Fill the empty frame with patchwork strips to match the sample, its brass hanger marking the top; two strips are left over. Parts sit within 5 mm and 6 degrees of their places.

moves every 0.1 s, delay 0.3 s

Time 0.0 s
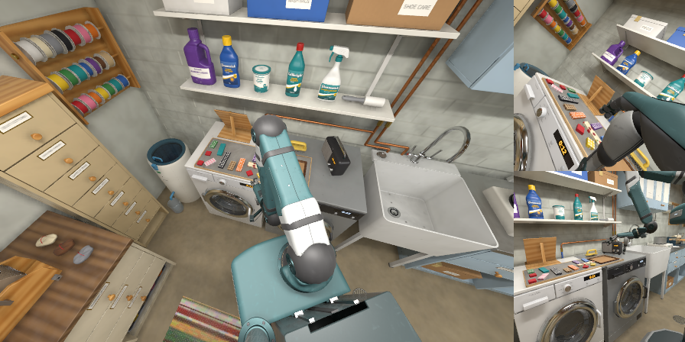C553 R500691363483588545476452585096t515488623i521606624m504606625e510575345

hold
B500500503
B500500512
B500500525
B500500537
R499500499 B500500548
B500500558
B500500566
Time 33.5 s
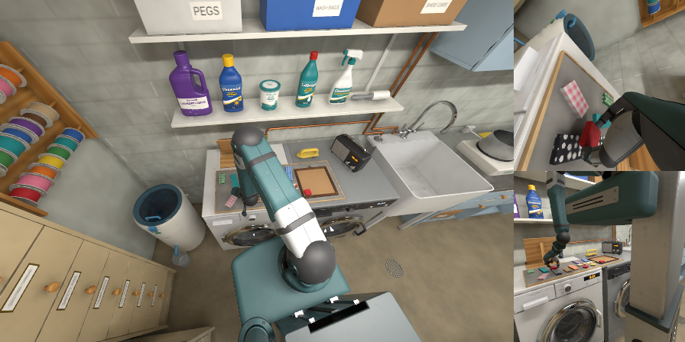C553 R485717378524590537417499556024t516517624i516568625m506544567e501580344

R553499521499515501500
R553500522499515500500
R553500522499514500500
R553499521499514501500
R553499521500514501500
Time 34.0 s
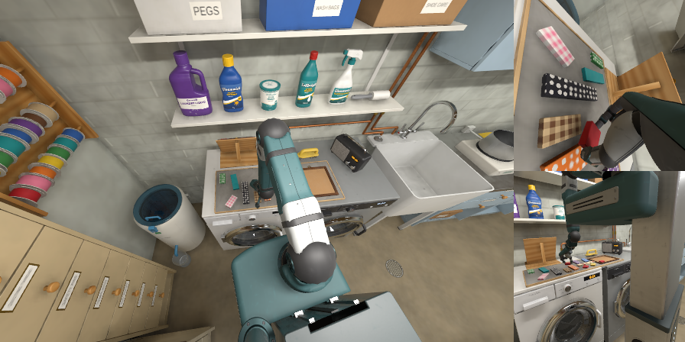C553 R512717388531591527435500576024t516517624i516568625m506544567e520580350

R553500520500513501500
R553500520499513501500
R553500521499513501500
R553499520500512501500
R553499520500512501500t499506499
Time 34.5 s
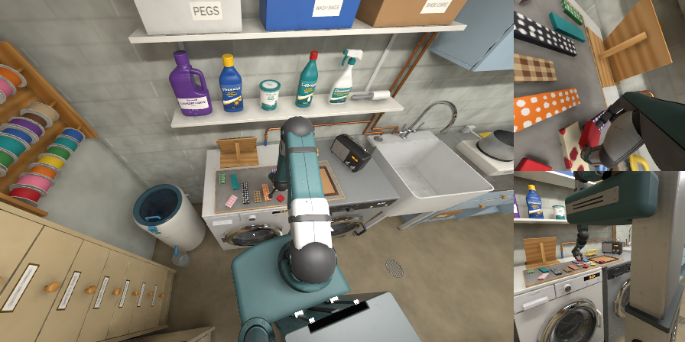C553 R539717398535592518456500590024t516517624i516568625m506544567e538581351

R553499520500512501500
R553500520500511501500
R552500520500510501500
R552500519500510501500
R552499519500510501500
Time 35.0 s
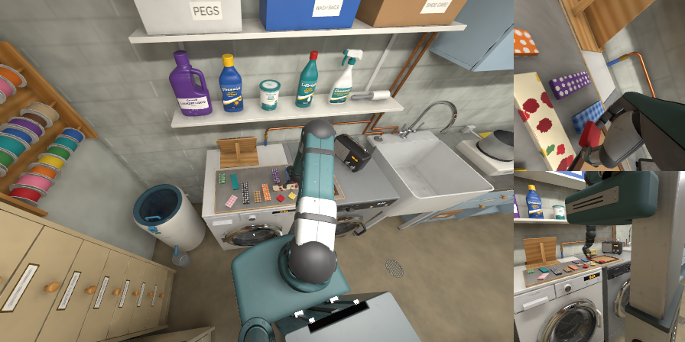C553 R566717409535593509477500597024t515517624i516568625m506544567e553584350

R552499519500510501500
R552499520500509501500
R551501519500509501500
R549503519500508501500
R542505516501507501500
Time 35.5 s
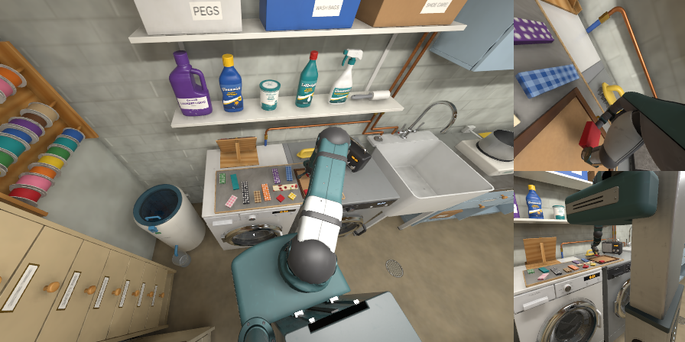C553 R593718419534594502495500600024t515517624i516568625m506544567e565591349

R532507512501505501500
R521506507501503500500
R510503503
hold
hold
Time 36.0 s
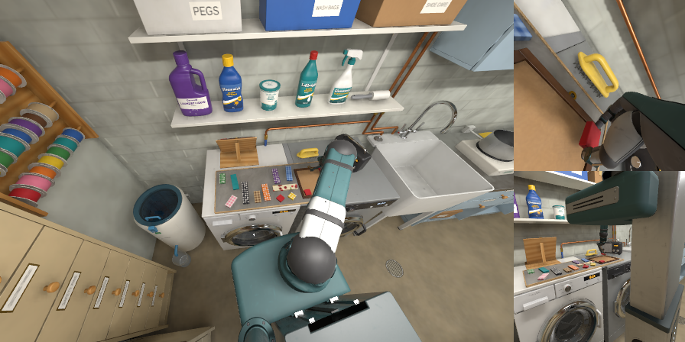C553 R614720427531595498507500600024t515517624i516568625m506544567e573603347

hold
R500502499503504502500
R500504499506507503500t501506499i500495499
R500507499505505502500
R500508500
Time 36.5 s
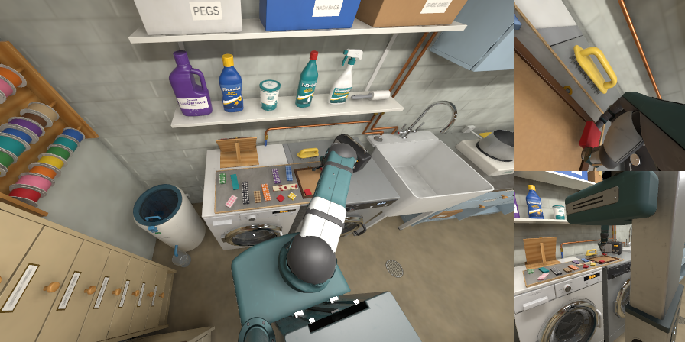C553 R615721427531595499509498600024t515517624i516568625m506544567e573604347

R500509500
R500509500
R501507500
R502505500
R502502500
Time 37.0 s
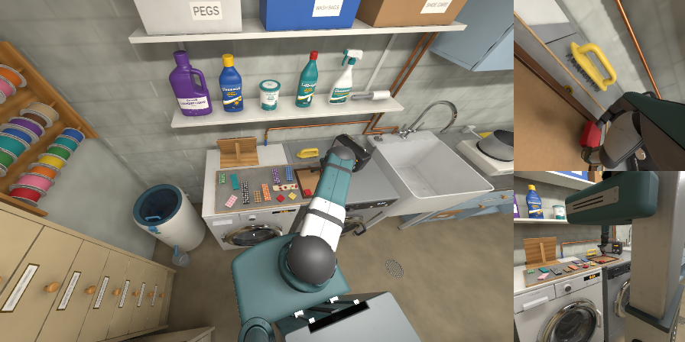C553 R615725427529596502514494599024t515517624i515569625m506544567e573608347

hold
hold
hold
Rt500503500i500497500
Rt501500500i500499500
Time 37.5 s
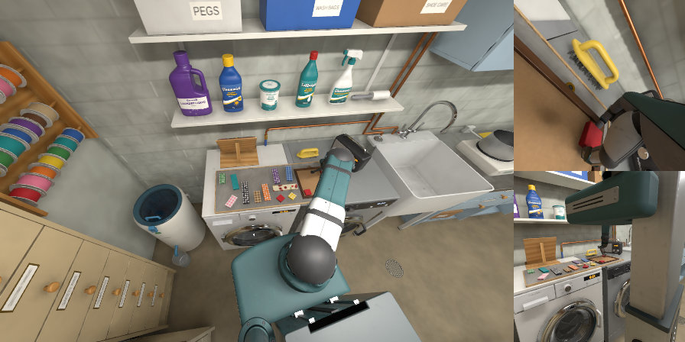C553 R616726427529596501514494599024t515517624i515569625m506544567e574609347

Rt500498500i500502500
Rt500496500i500504500
hold
Rt500498500i500505500m500500501
Rt500502500i500504500m500500504
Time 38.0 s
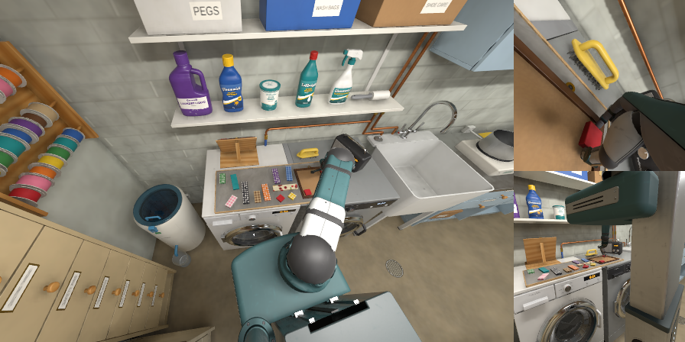C553 R616726427529596501514494599027t516515624i515571625m506544567e574609347

Rm500500505
R501499499503501499500m500500505
R503499497508503499500i501502500
R504498495512505498500i500501500m500500502
R505498494514505498500
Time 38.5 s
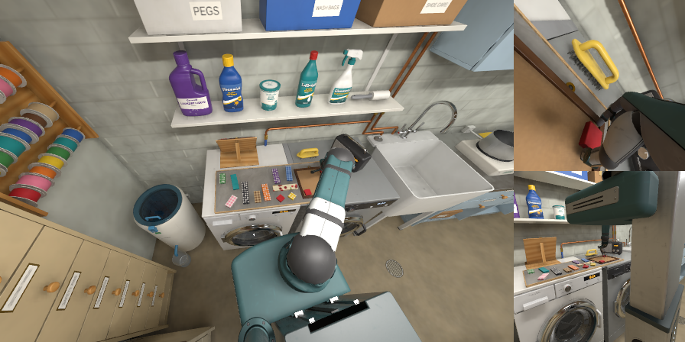C553 R616726427530595504515491599029t516516624i515576626m506544572e574609347

R504498495511504498500m500500501
R502500498m500500501
R500501504
R499501509500499500500
R499501511t500501501
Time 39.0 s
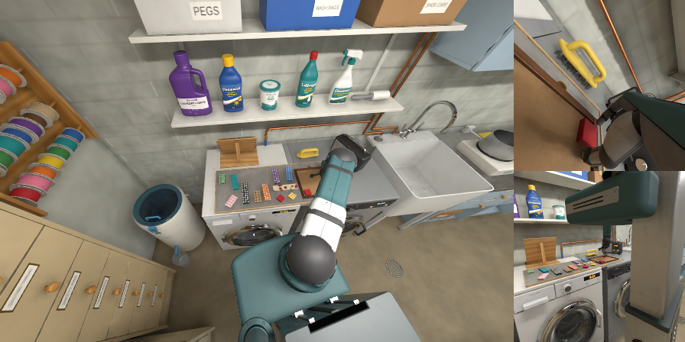C553 R618725426533593518521475595029t516516624i515577626m506544574e575608346

R499501510
R499501506500499500500
R499501504
R500501501t502504500
R500499497
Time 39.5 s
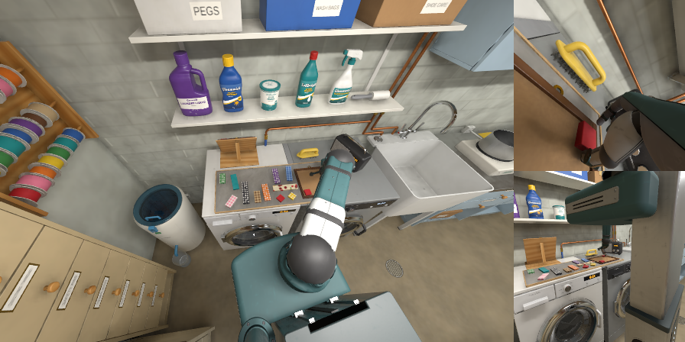C553 R618725430533593518519475595031t514514625i515577626m506544574e574611347

R500495495t502504500
R500489496501500500500t501501500
R500488498t500499500
R501493500500500500500
hold
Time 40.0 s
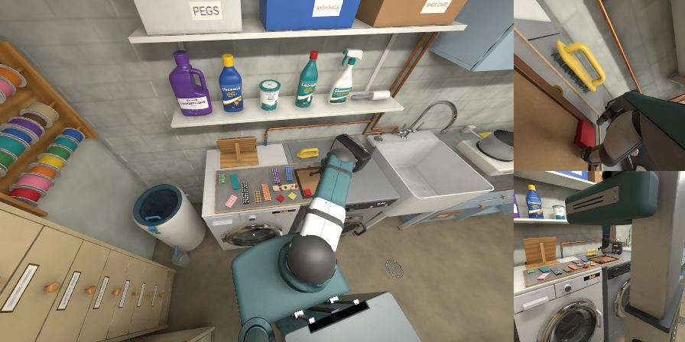C553 R617723428533593518519475595027t515518625i515577626m506544574e574608347

hold
hold
R491494496500501503500t500489500i500511500
R482489492500502506500t500488500i500512500
R471486487500504510500
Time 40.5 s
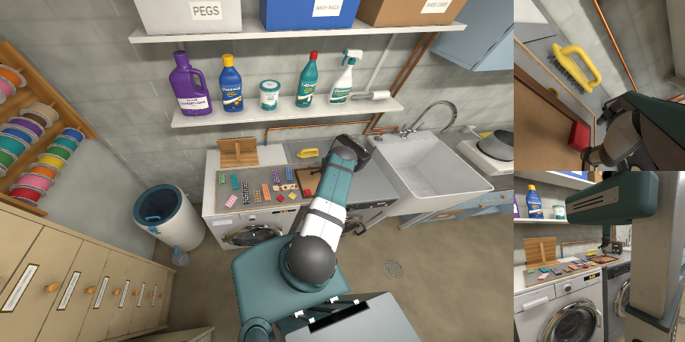C553 R618721428533593518519475595029t515516625i515577626m506544574e574606346

R462487484500505513500
R456491481501507515500
R453497479501508516500
R451500479502508517500
R451500479502508517500
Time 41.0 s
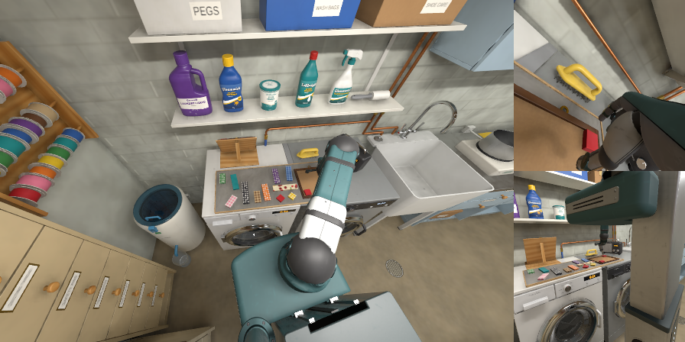C553 R601715421517597517531478592046t515505625i515589626m506544574e569592347

R451500479503509516500
R450500479504509516500
R450501478505508516500
R451501478505508516500
R450502478506507516500
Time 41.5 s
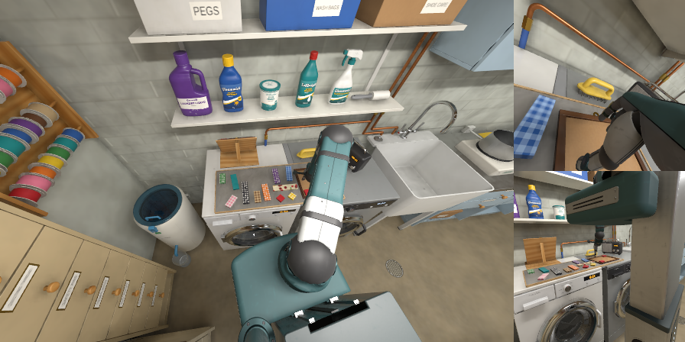C553 R575715410491597522551485585047t515504625i515589626m506544574e560585349

R450502478506506515500
R449502478507505515500
R449502478507504515500
R449502478508502515500
R450503478508501515500
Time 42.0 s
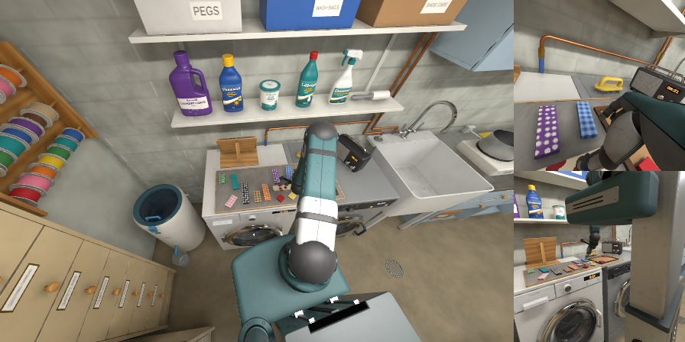C553 R549715399469588535564492577047t515504625i515589626m506544574e549585352

R453508479507500514500
R457514481507499513500
R467517486505498510500
R477517490504499507500
R487511495502499504500
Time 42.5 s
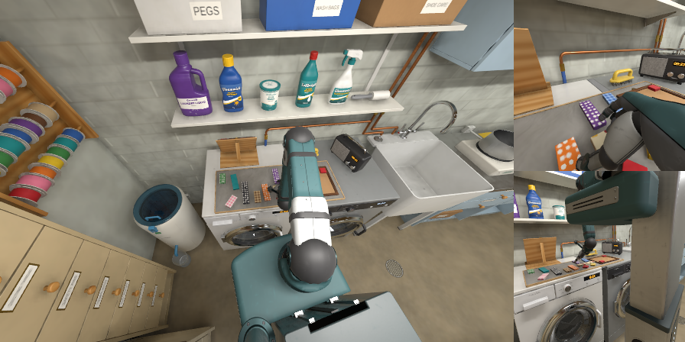C553 R524718389449572547566498575047t515504625i515589626m506544574e533596356

hold
hold
hold
R500506501
R501512501
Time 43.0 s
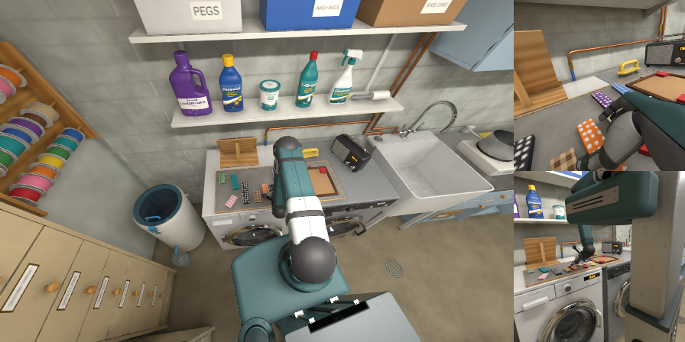C553 R518723386444567549566500576047t515504625i515589626m506544574e529603356

R501514501
R501512500
hold
R500502500
R500500500
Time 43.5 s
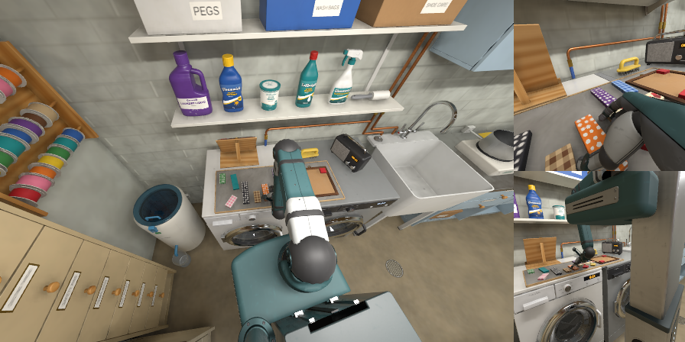C553 R518728386444567549566500575047t515504625i515589626m506544574e529608356

hold
Rt500503500i500496500
hold
Ri500496500
Rt500503500i500496500
Rt500503500i500496500
Ri500496500
Rt500503500i500495500
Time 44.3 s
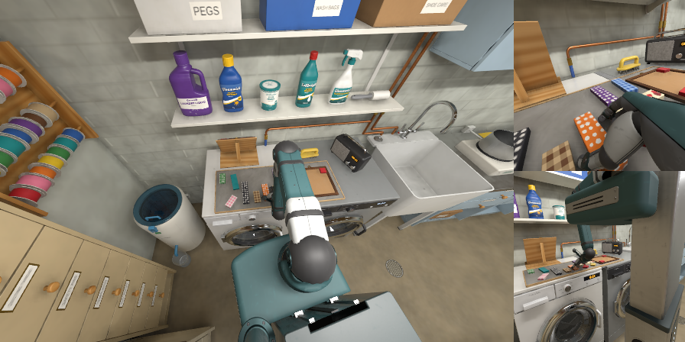C553 R518728386444567549566500576040t515508625i515583626m506544574e529609356

Rt500503500i500495500
Ri500495500
Rt500499500i500499500
Rt500504499i501495499m500500499
Ri501495499m500500497
Rt500506499i501494499
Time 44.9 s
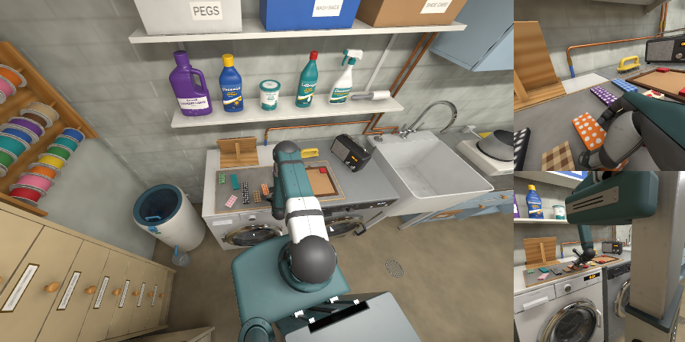C553 R518728386444567549566500576035t515511625i515578626m506544574e529609356

Rt500505500i500495500m500500497
Rm500500497
Rt500504500i500495500m500500497
Rt500505500i500494500m500500497
R500499500t500506500i500494499m500500497
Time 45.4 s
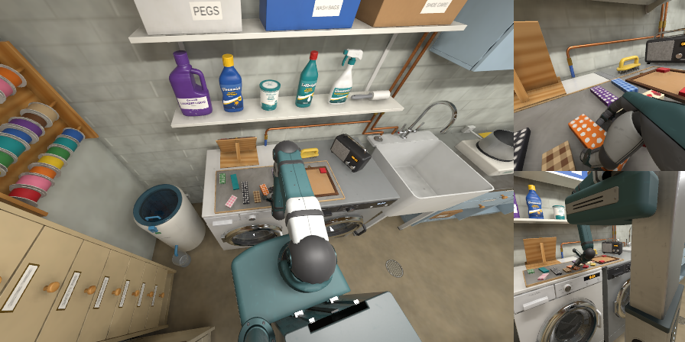C553 R518728386444567549566500576029t515514624i515574625m506544570e529609356

R500490500
R501481501
R509473502499502499500t501506499i501494499
R518471504499503498500
R531472507497506497500
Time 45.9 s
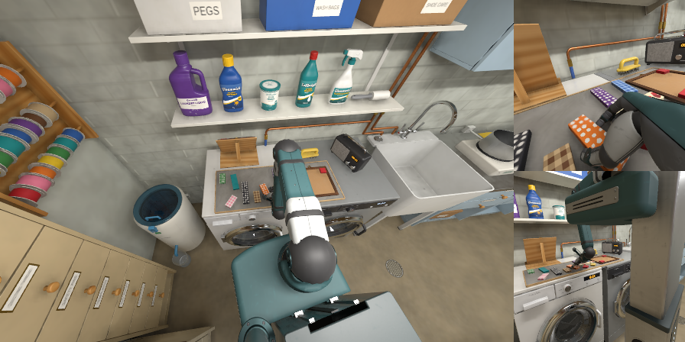C553 R518723387444567549566500575028t515515624i515573625m506544566e529605356

R542477509496508496500
R549486511495508495500
R552494512495508495500
R554498512494508495500
R555499512494508495500
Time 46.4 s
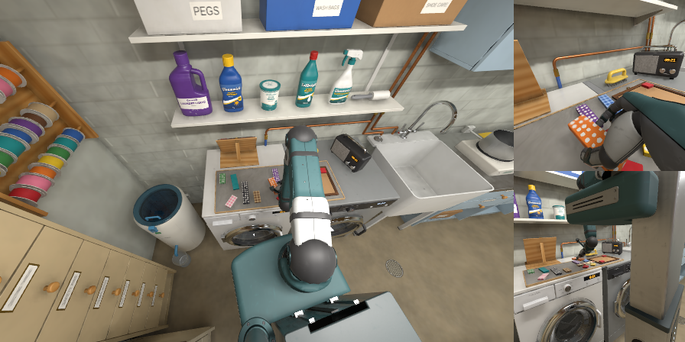C553 R535712390453573550573500568027t515516624i515573625m506544566e541588354

R555499511494507495500
R555499511494506495500
R555499512494506495500
R555499512494505496500
R556498512494504495500
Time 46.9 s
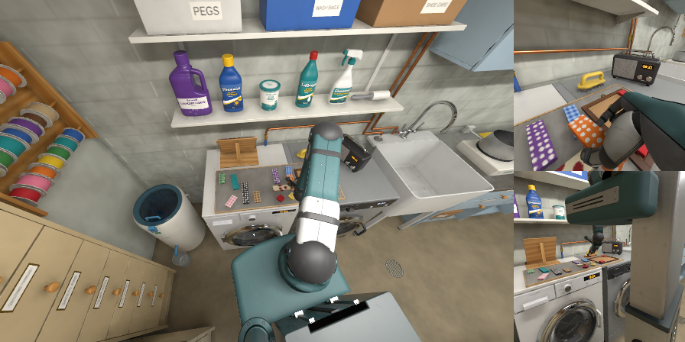C553 R563712396466581547582500558027t515516624i515573625m506544566e558583349

R556498511494503495500
R556499511493503496500
R555499511493502496500
R553501511494501496500
R550503510495501496500
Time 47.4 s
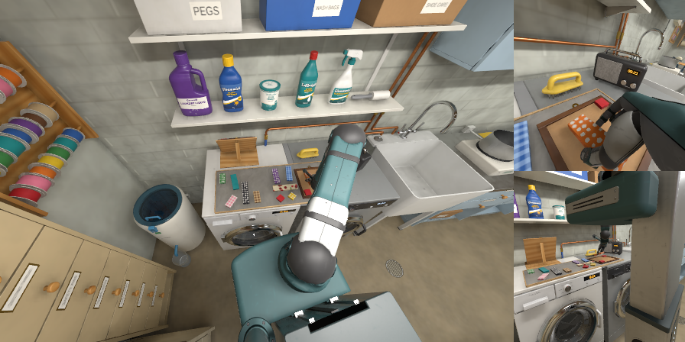C553 R592712403476589540585500552027t515516624i515573625m506544566e571582343

R541506507496501497500
R530507505497500498500
R517505502498500498500
hold
hold
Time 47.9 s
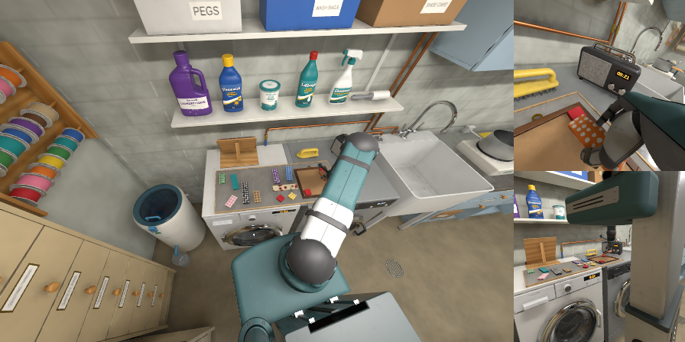C553 R614714407481593532586501551027t515516624i515573625m506544566e579588340

hold
R500503499504499496500
R500506498507497492500
R500509498505498493500
R500510500
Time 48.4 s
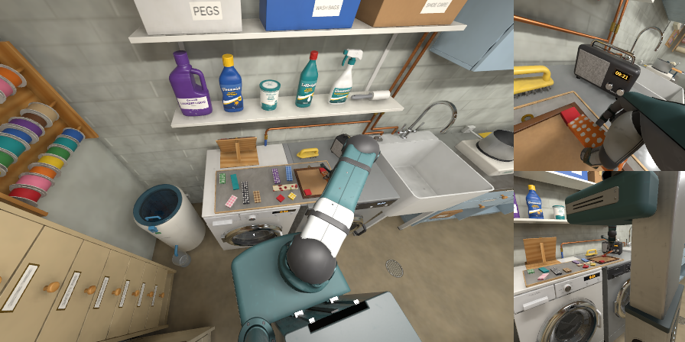C553 R616715407483593533586497552027t515516624i515573625m506544566e580589340

R500512500501500500500
R500512500
R500512500
R500511500
R499511500
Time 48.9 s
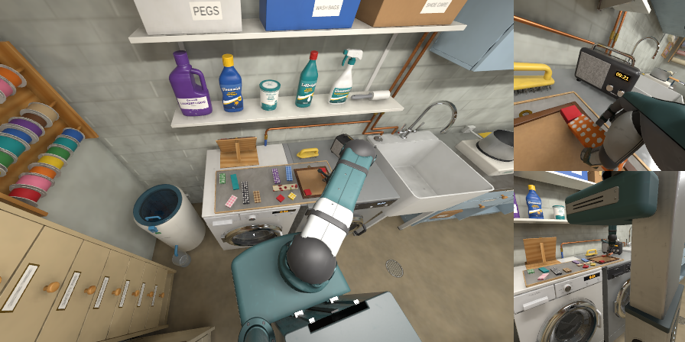C553 R616721407488592537584490553027t515516624i515573625m506544566e581595341

R500511500
R500508502
R500504503
R500501503
Rt499505500i500495499
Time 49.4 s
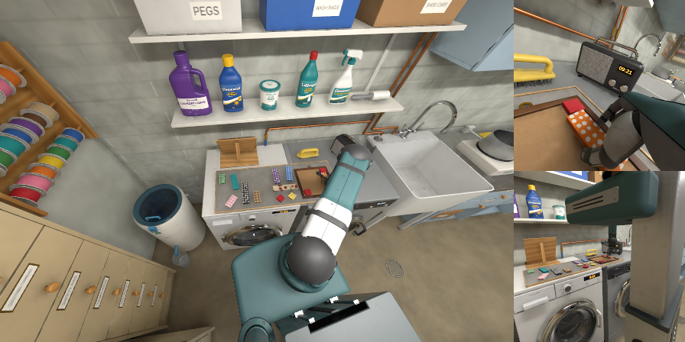C553 R616726407488592537584490553027t515516624i515572625m506544566e581601342

hold
hold
R500500500t500504500i501496500
Rt500501500i500499500
Rt500499500i500501500
Rt500496500i500503500
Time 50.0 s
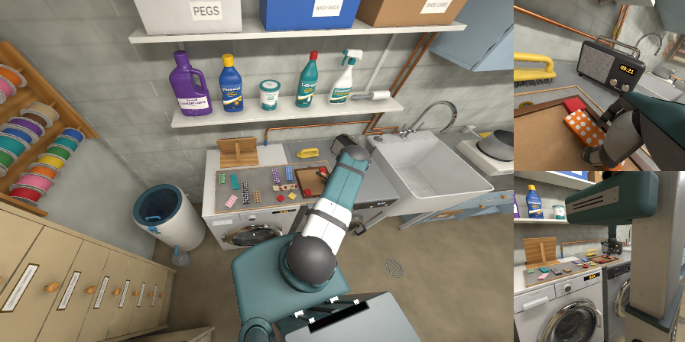C553 R616726408488592537584490553025t515517624i515571625m506544566e581601342

Rt500495500i500505500
Ri500504500
Rt500496500
Rt500496500
hold
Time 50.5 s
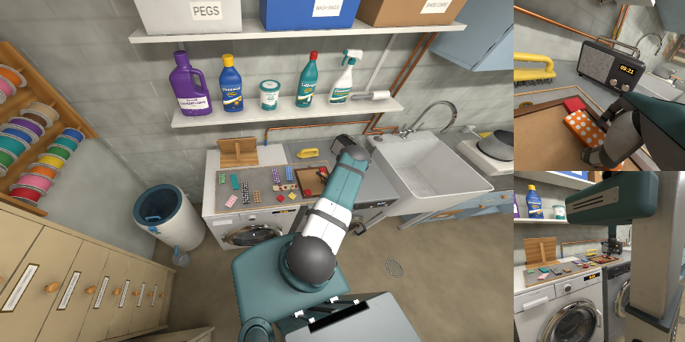C553 R616726408488592537584490553030t515514624i515575625m506544566e581601342

Rt500496500
R499500500
R497499502502498497500
R495498505504496494500
R495497506506496492500t500499500
R495497506506496493500t500500499
R497499503504498495500t500503500i500502500m500500502
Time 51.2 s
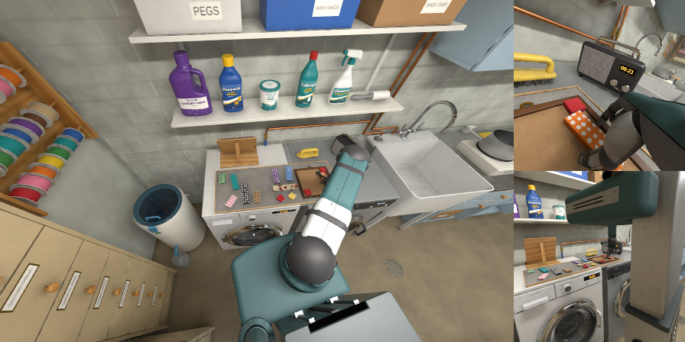C553 R615726409489592538583487554035t515510624i515576625m506544566e580601343

R500500502t500504500m500500503
R506500501i500503500m500500505
R510500502500501500500m500500504
R511500501500502500500m500500504
R508499500
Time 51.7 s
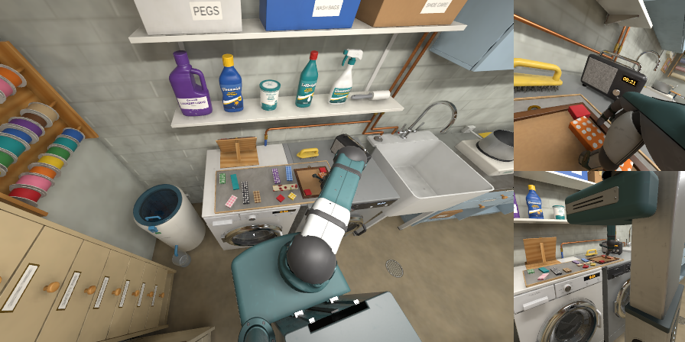C553 R614725411495590544579476557034t515512624i515578625m506544568e580603343

R504499500
hold
R498499500
R495496499500499500500
R495491499
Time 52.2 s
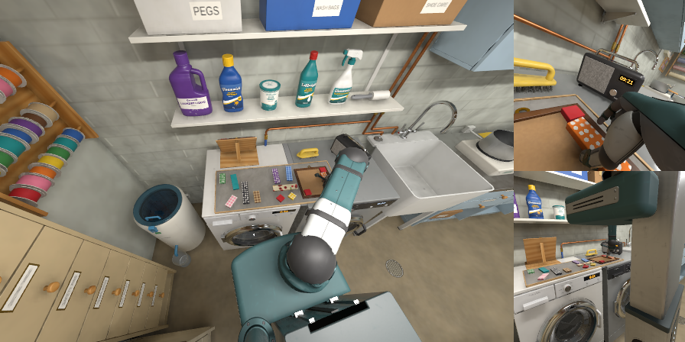C553 R618725412496590544580476555033t515513624i515579625m506544573e581604342

R497487500m500500501
R499490500
hold
hold
hold
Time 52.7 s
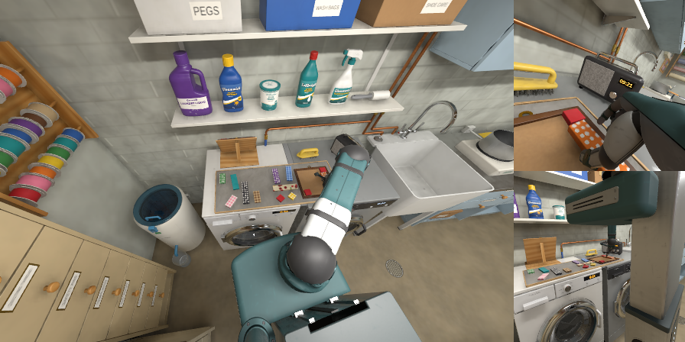C553 R617721411496590544579476556033t515513624i515579625m506544574e580600342

R493495497496497498500t500503500i501497500
R485491494492493496500t500507500i501493500m500500498
R476487490489488494500t500503500i500497500m500500501
R470488487486485491500t500499500i500502500m500500501
R468490486486482490500
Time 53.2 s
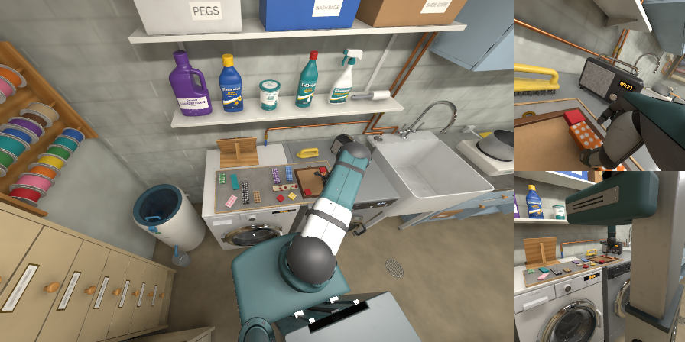C553 R614719410496592539576477561029t515516624i515577625m506544574e579596342

R468495487486481489500i500503500
R468498487487480488500
R468499487489479487500
R469500487491479487500
R469501486492479487500
